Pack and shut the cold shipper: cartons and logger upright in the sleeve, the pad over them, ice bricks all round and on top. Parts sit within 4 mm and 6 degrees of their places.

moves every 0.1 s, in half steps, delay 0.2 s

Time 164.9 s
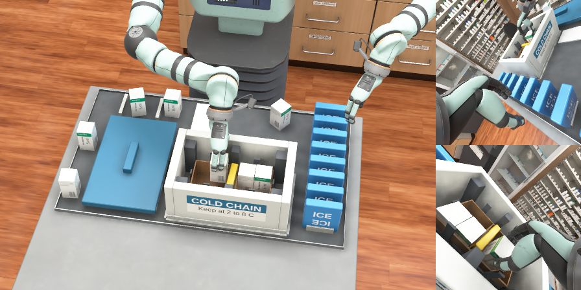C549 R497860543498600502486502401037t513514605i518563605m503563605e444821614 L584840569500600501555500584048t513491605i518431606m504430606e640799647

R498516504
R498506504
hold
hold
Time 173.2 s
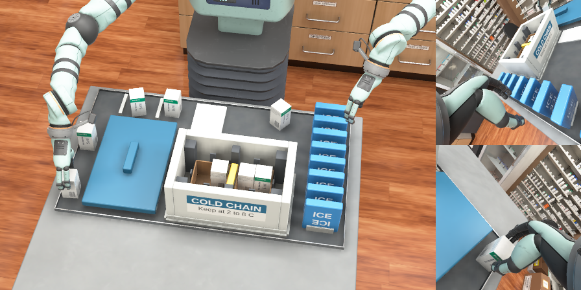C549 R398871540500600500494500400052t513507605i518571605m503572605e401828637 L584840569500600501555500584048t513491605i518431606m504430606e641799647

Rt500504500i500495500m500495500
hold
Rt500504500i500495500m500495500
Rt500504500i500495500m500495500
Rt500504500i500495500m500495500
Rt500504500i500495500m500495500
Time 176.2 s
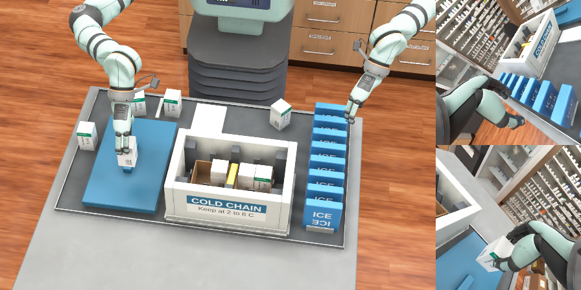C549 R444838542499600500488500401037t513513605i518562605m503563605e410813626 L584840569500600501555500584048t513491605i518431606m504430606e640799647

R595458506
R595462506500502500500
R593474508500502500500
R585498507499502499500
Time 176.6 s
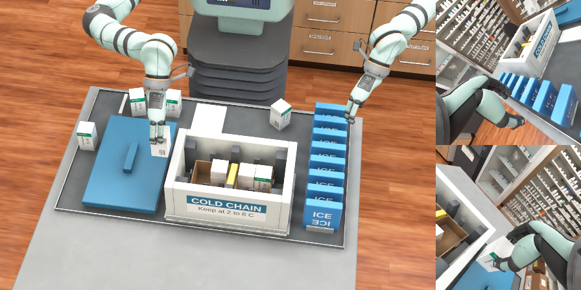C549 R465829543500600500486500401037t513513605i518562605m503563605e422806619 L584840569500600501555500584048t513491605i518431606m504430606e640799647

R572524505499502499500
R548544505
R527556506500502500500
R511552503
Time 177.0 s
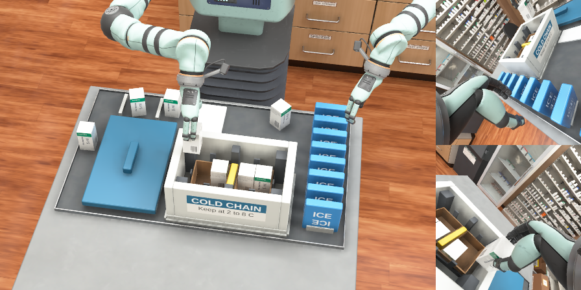C549 R483831544500600500485500401037t513513605i518562605m503563605e432807615 L584840569500600501555500584048t513491605i518431606m504430606e640799647

R503540503
R501520504
R498504504
hold
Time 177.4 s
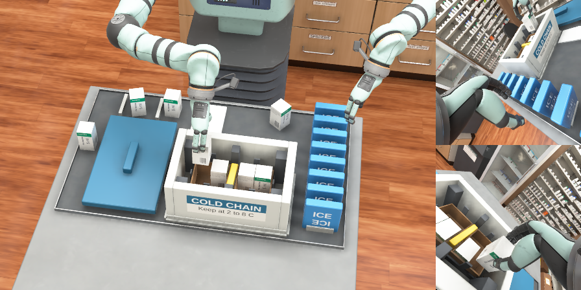C549 R486842544500600500484500401037t513513605i518562605m503563605e433812615 L584840569500600501555500584048t513491605i518431606m504430606e640799647

hold
hold
hold
hold
R497496503
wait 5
R497498503499500499500
R497498503500498497500
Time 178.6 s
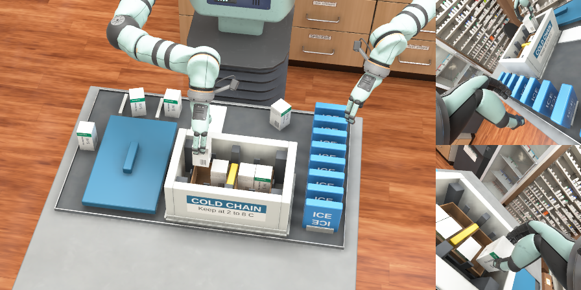C549 R486842544500600500484500401037t513513605i518562605m503563605e433813615 L584840569500600501555500584048t513491605i518431606m504430606e640799647

R497502503
R497508503
R499510501
R500510503
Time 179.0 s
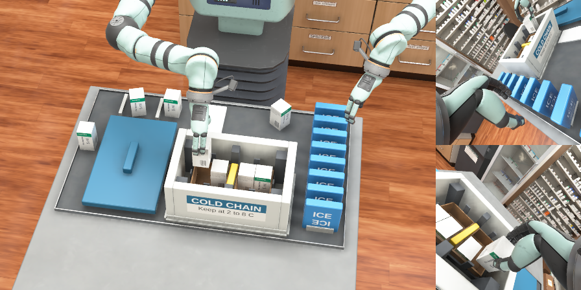C549 R486844544501600500485500401037t513513605i518562605m503563605e432814615 L584840569500600501555500584048t513491605i518431606m504430606e640799647

R498512504
R498514504
R501514501
R506512500
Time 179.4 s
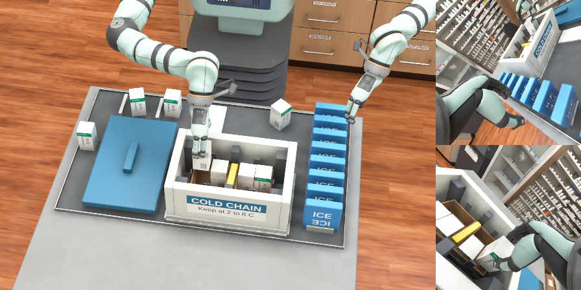C549 R486847544501600500485500401037t513513605i518562605m503563605e432815615 L584840569500600501555500584048t513491605i518431606m504430606e640799647

R504510502t500513498m500496499
R500508503
R498508504
R497510503
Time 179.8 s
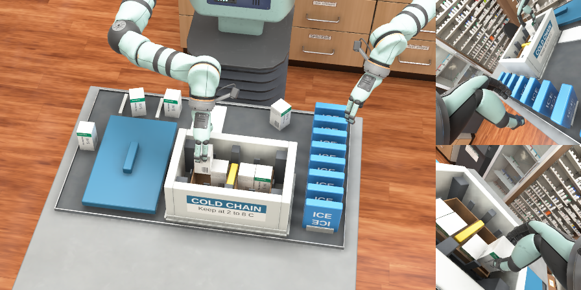C549 R487850544501600500485500401037t513513605i518562606m503563605e433817615 L584840569500600501555500584048t513491605i518431606m504430606e640799647

R497510503
R498508504
hold
R499498501
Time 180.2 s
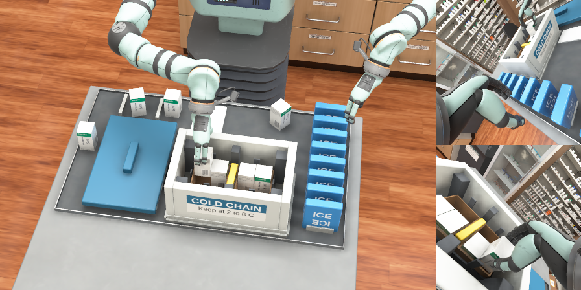C549 R487853544501600500485500401037t513513605i518562606m503563605e433819616 L584840569500600501555500584048t513491605i518431606m504430606e640799647

R499498501
hold
hold
hold
R497516506497502500500
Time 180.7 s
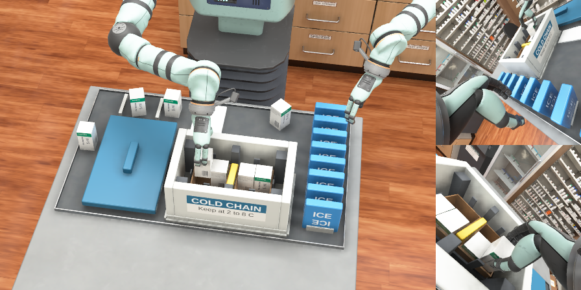C549 R487854544501600500485500401037t513513605i518562606m503563605e433819616 L584840569500600501555500584048t513491605i518431606m504430606e640799647

R497536508496502501500
R497544508496502501500
R498542507496502501500
R498530507
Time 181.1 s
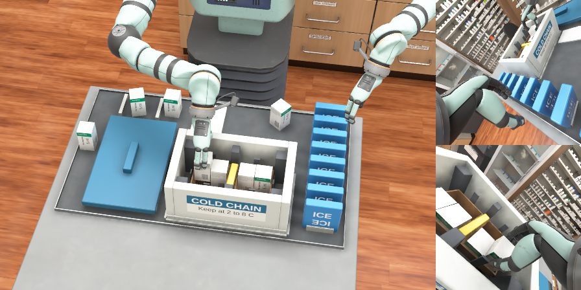C549 R487860544500600498483498401037t513513605i518562606m503563605e432823616 L584840569500600501555500584048t513491605i518431606m504430606e640799647

R498516504
hold
R497500503
hold
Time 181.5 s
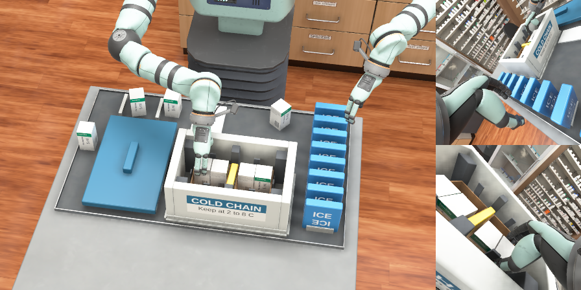C549 R487865545500600497483497402037t512513605i518562606m503563605e432826617 L584840569500600501555500584048t513491605i518431606m504430606e640799647

hold
R500498503
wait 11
Rt501510499i500493499m500496500
Rt500504500i500497500m500499500
Rt500499500i500501500m500501500
Rt500499500i500501500
Rt500498500i500502500m500502500
Rt500498500i500502500m500502500
R497498503t500496500i500505500m500505500
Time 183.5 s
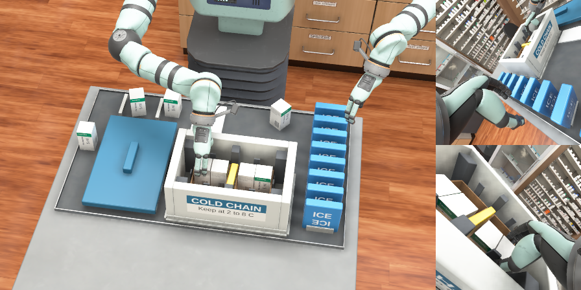C549 R487865545500600497483497402042t512511605i518565606m503565606e432826617 L584840569500600501555500584048t513491605i518431606m504430606e640799647

Rt500498500
hold
Rm501501500
hold
hold
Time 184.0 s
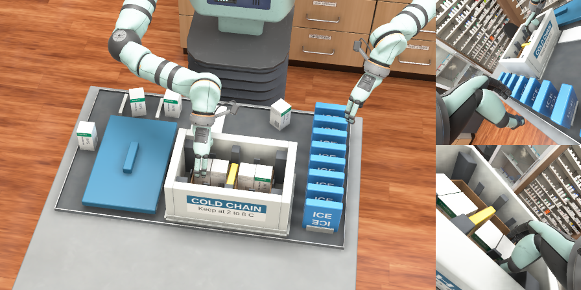C549 R486866545500600497483497402048t512509605i518569606m503570606e432826617 L584840569500600501555500584048t513491605i518431606m504430606e640799647

R500472503t501498500i500503500m500502500
R498446504
R493424507
R484410509e488450495
R456420520501500504500
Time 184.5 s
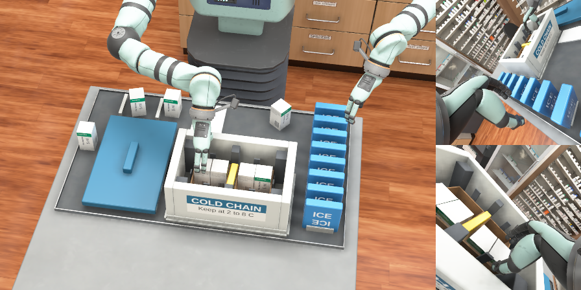C549 R486856545500600497483497402052t513507605i518572606m503571606e431821616 L584840569500600501555500584048t513491605i518431606m504430606e640799647

R432442532502498509500
R416474541504498510500
R407500546504498513500
R404512546504498513500
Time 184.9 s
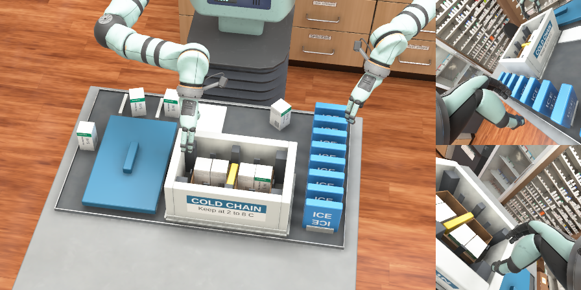C549 R473844551495600497484497401052t513507605i518572606m503571606e420814620 L584840569500600501555500584048t513491605i518431606m504430606e640799647

R404516546505500512500
R404516546505500512500
R404516546504498513500
R404516546504498513500
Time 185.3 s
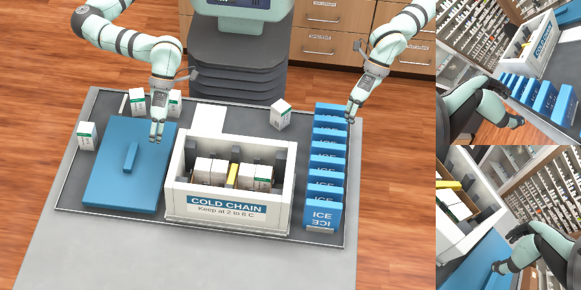C549 R455846559487599499485497401053t513507605i518572606m503571606e407814627 L584840569500600501555500584048t513491605i518431606m504430606e640799647

R406516545505500512500
R406514545505500512500
R406514545504498513500
R407516546502498511500
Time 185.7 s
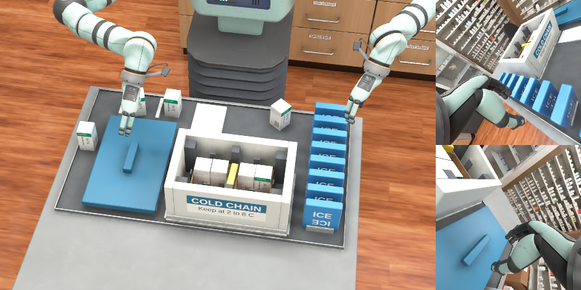C549 R434850568478598501486498401053t513507605i518572606m503571606e394814641 L584840569500600501555500584048t513491605i518431606m504430606e641799647

R408516545502500511500
R416522541504500510500
R427530536504500510500
R453534523
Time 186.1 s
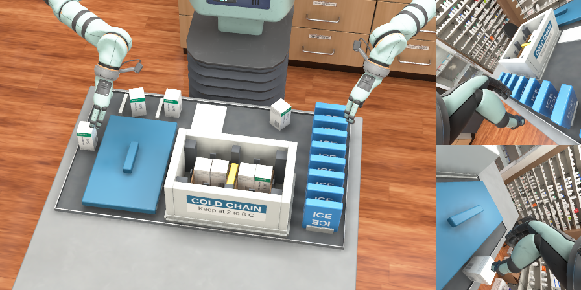C549 R411855579469595503488499401053t513507605i518572606m503571606e382812660 L584840569500600501555500584048t513491605i518431606m504430606e640799647

R480534510
R494522503501500501500
R500506503
hold
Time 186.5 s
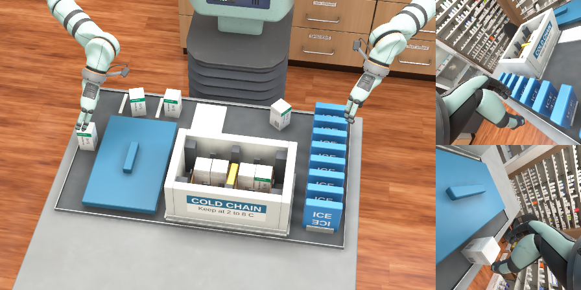C549 R405862582467594504488500401053t513507605i518572606m503571606e380812665 L584840569500600501555500584048t513491605i518431606m504430606e640799647

hold
hold
hold
R501498501
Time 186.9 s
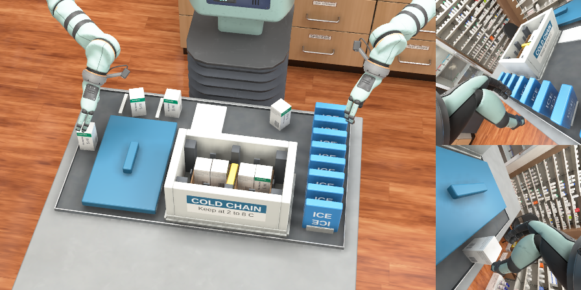C549 R405862582466594504488500401053t513507605i518572606m503571606e380813665 L584840569500600501555500584048t513491605i518431606m504430606e640799647

R503498500
hold
hold
hold
hold
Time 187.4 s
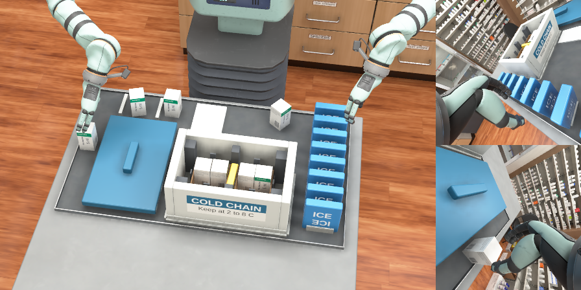C549 R405863582466594504488500401053t513507605i518572606m503571606e381813665 L584840569500600501555500584048t513491605i518431606m504430606e640799647

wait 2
R499510501
R499522501499498499500
R500528500
R500528500
R500524503
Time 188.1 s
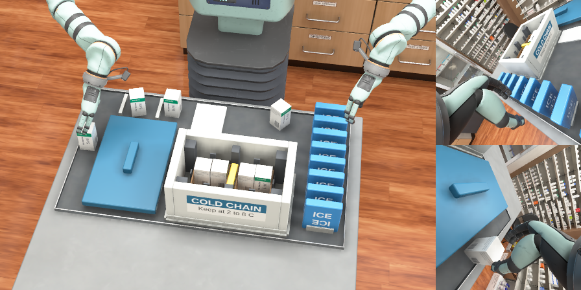C549 R405866581467594504489500401053t513507605i518572606m503571606e381815665 L584840569500600501555500584048t513491605i518431606m504430606e640799647

R500518503
R500510503
hold
R501498501
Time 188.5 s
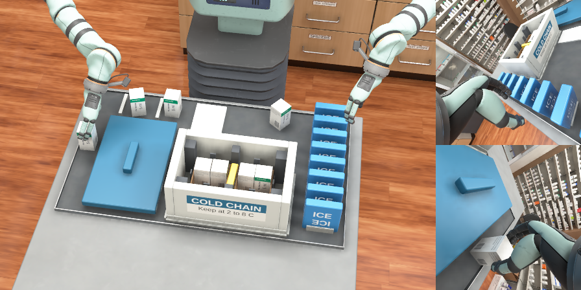C549 R405871581467594504489500401053t513507605i518572606m503571606e381818665 L584840569500600501555500584048t513491605i518431606m504430606e640799647

hold
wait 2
Rt500504500i500497500m500495500
hold
Rt500504500i500496500m500495500
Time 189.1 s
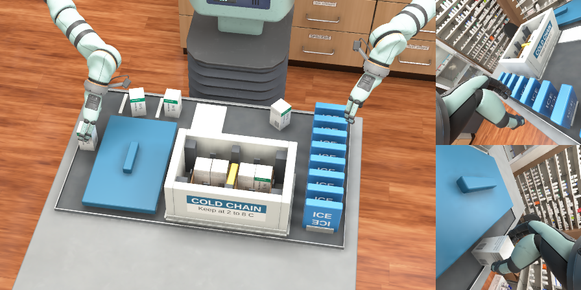C549 R405872581467594504489500401051t513507605i518572606m503571606e381818665 L584840569500600501555500584048t513491605i518431606m504430606e640799647

Rt500504500i500496500m500494500
Rt500504500i500496500m500494500
Rt500504500i500495500m500494500
Rt499499500i500495500m500500499
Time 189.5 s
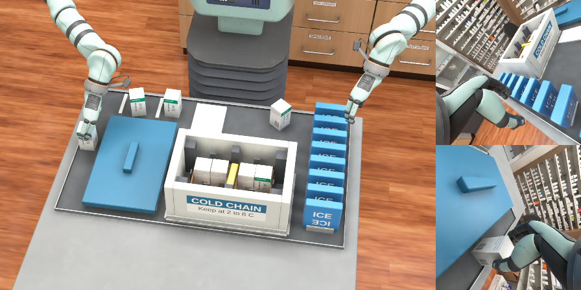C549 R405872581467594504489500401041t513512605i518567606m503564606e381818665 L584840569500600501555500584048t513491605i518431606m504430606e640799647

Ri500494499
Rt500501499i500498499m500498499
Rt501507499i500497499m500496499
Rt501513498i500495499m500495499
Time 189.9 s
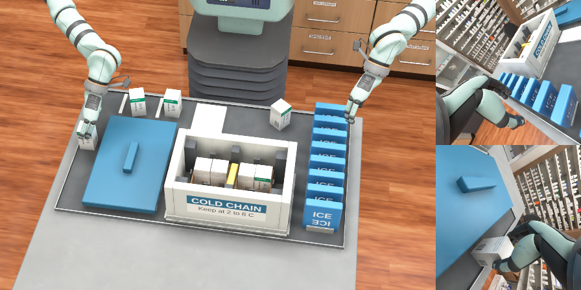C549 R405872581467594504489500401041t513510605i518562605m503563605e381818665 L584840569500600501555500584048t513491605i518431606m504430606e640799647

Rt501515498i500493499m500495499
hold
Ri499492499
Rm500494499
hold
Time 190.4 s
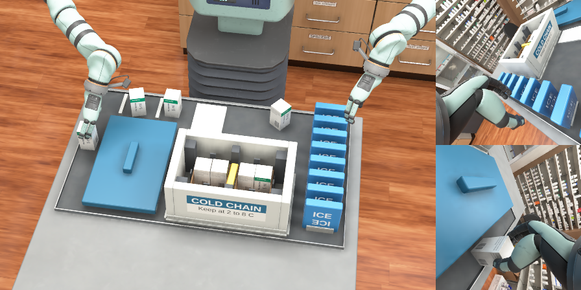C549 R405872581467594504489500401037t513513604i518562605m503562605e381818665 L584840569500600501555500584048t513491605i518431606m504430606e640799647

hold
R500478503
R501456501
R504436499500498500500
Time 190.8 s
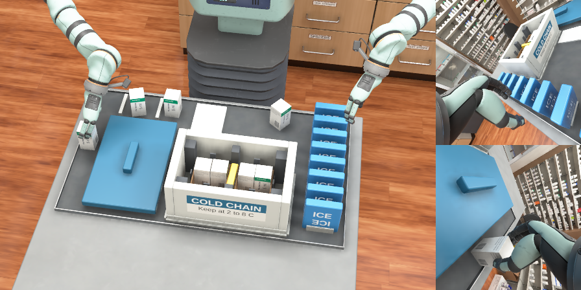C549 R405871581467594504489500401037t513513604i517562605m503562605e381817665 L584840569500600501555500584048t513491605i518431606m504430606e640799647

R512422495500492500500
R532418485500482500500
R549424474500474500500
R560444468500468500500
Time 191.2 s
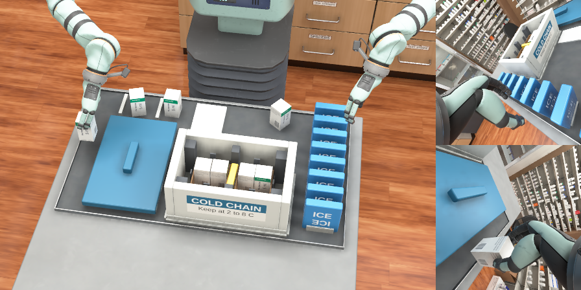C549 R407857580466594502493500400037t513513604i517562605m503562605e381811663 L584840569500600501555500584048t513491605i518431606m504430606e640799647

R566462465500464500500
R567470464500464500500
R566472465500464500500
R566472465497464500500
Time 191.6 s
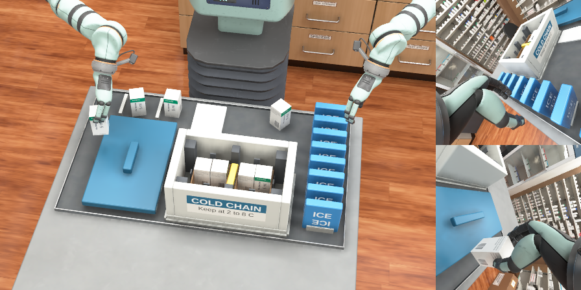C549 R421846572467594494518500402037t513513604i517562605m503562605e385811654 L584840569500600501555500584048t513491605i518431606m504430606e640799647

R567472467499464499500
R567472467500464500500
R566472465500464500500
R564472464499464499500
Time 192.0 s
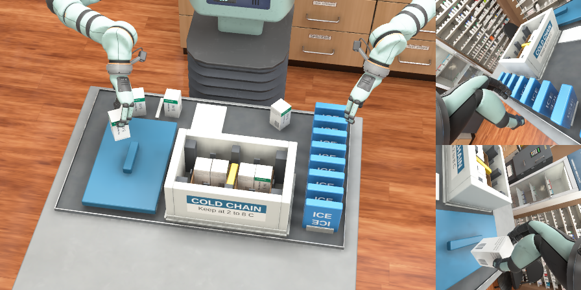C549 R435841564469594485544500410037t513513604i517562605m503562605e391812644 L584840569500600501555500584048t513491605i518431606m504430606e640799647

R564472467499464499500t499513498
R564472467499464499500
R564470467499464499500
R563470465497464500500
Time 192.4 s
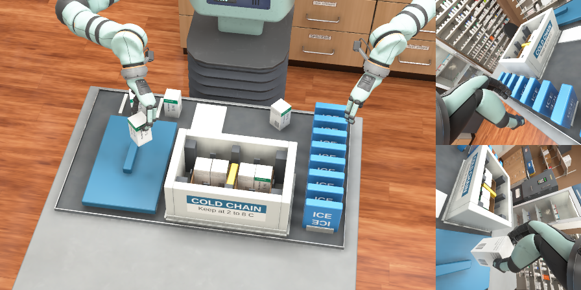C549 R450835555475594477567500426037t513513604i517562605m503562605e400812634 L584840569500600501555500584048t513491605i518431606m504430606e640799647

R564472464499464501500
R566472465500464500500
R564474467499464499500
R561480466497464500500
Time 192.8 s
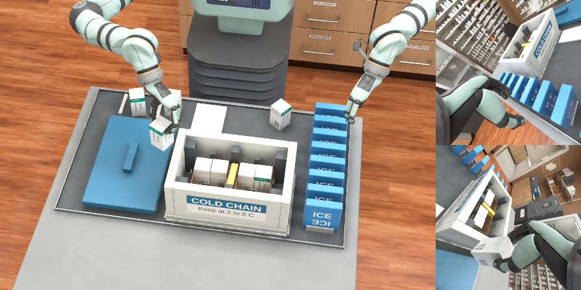C549 R463830548481594472583500444037t512513604i517562605m503562605e409811626 L584840569500600501555500584048t513491605i518431606m504430606e640799647

R560488468497466500500
R552512472500470500500
R544536477500474500500
R531552483497482500500
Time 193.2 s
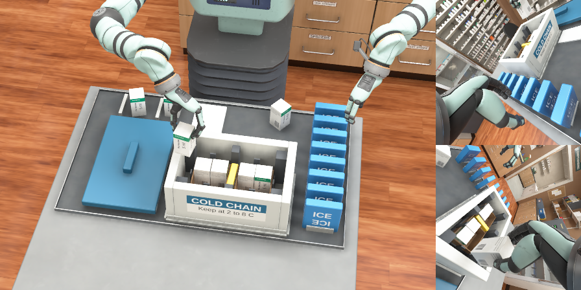C549 R478826540489594468595500469037t512513604i517562605m503562605e424809618 L584840569500600501555500584048t513491605i518431606m504430606e641799647

R517558492497490500500
R504552499
R500540503500498500500t501512499i500493499m501494498
R500520503
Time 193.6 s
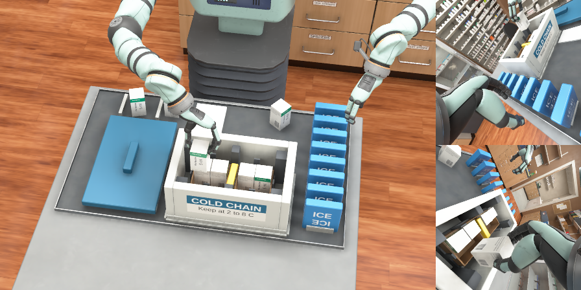C549 R486837535494594466599500483037t512513604i517562605m503562605e434814615 L584840569500600501555500584048t513491605i518431606m504430606e640799647

hold
hold
hold
hold
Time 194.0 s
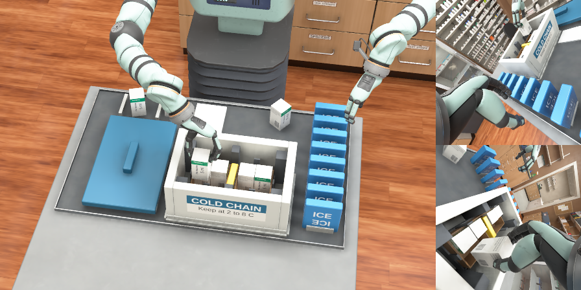C549 R486843535494594466599500484037t513512605i517562605m504562605e434817615 L584840569500600501555500584048t513491605i518431606m504430606e640799647

hold
R496496504
R494496505
Rt501513498m500494498
R498496504
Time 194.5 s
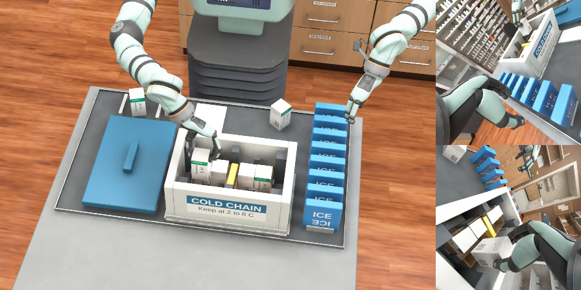C549 R486843535494594466599500484037t513512605i517562605m504562605e434817615 L584840569500600501555500584048t513491605i518431606m504430606e641799647

hold
hold
hold
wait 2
R497496500500498500500
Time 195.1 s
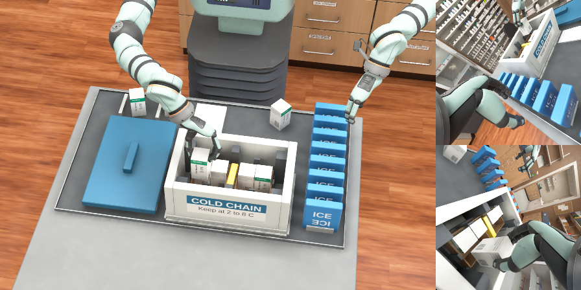C549 R486843535494594466599500484037t513512605i517562605m504561605e434817615 L584840569500600501555500584048t513491605i518431606m504430606e641799647

R499498499500494500500
R500502500
R499508501
R497510503
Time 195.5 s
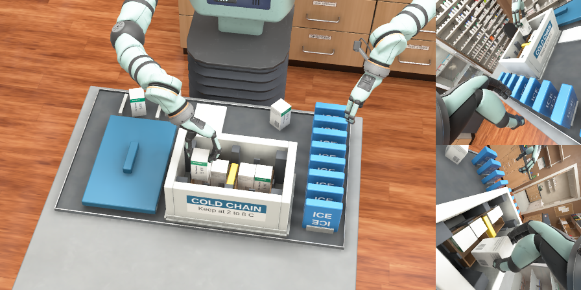C549 R486844534495594466599500486037t513512605i517562605m504561605e435817615 L584840569500600501555500584048t513491605i518431606m504430606e640799647

R498508504
R498510504
R498514504
R498514507
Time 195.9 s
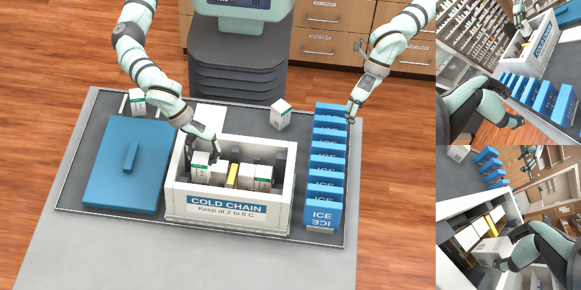C549 R486847534495594466599500486037t513512605i517562605m504561605e435819615 L584840569500600501555500584048t513491605i518431606m504430606e640799647

R498512510
R500510508
R500508506
R498510504
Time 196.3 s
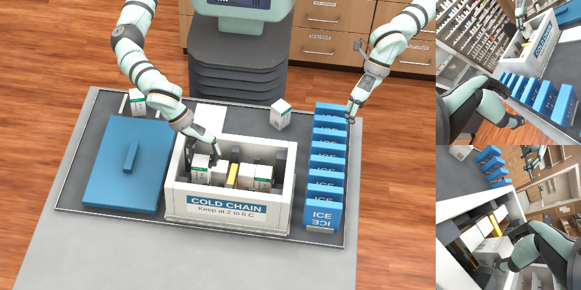C549 R486850535495594466599500486037t513512605i517562605m504561605e434821616 L584840569500600501555500584048t513491605i518431606m504430606e641799647

R498510504
R498510504
R497508503
R497504503
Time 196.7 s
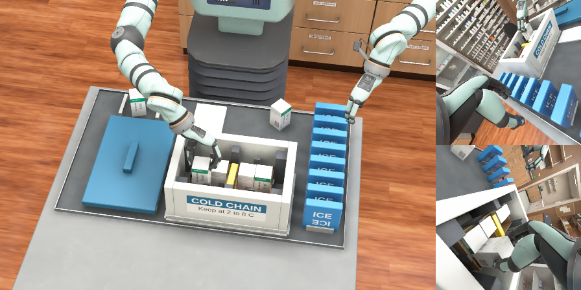C549 R486853535495594466599500486037t513512605i517562605m504561605e434823616 L584840569500600501555500584048t513491605i518431606m504430606e641799647

hold
hold
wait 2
R497516503
R496538501503500500500
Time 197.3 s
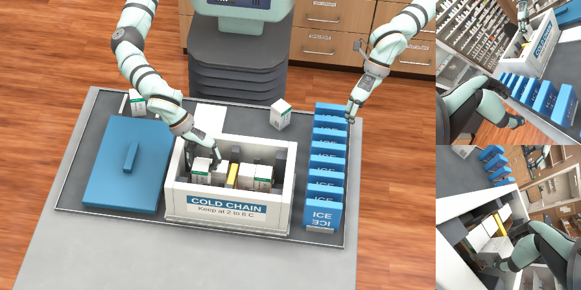C549 R486854535495594466599500486037t513512605i517562605m504561605e434823616 L584840569500600501555500584048t513491605i518431606m504430606e640799647

R496546501
R496542501
R496528501
R497514500
